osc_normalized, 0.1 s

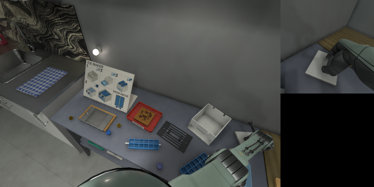R 238 -802 45, 35 -14 -93, -39 -92 0, 19, tips 19 30 148, 20 82 150, 8 53 77, -14 50 69. Base. Head -18 47. Camera 106 -26 865, 65 -21 -73, -31 -95 0

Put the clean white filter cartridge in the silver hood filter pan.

[0.003, 0.002, 0.026, 0.000, 0.000, 0.000, 0.94, 0.000, 0.000, 0.000, 0.000, 0.000, 0.000, 0.000, 0.000, 0.000, 0.000, 0.000, 0.000, 0.000, 0.000, 0.000, 0.000, 0.000]
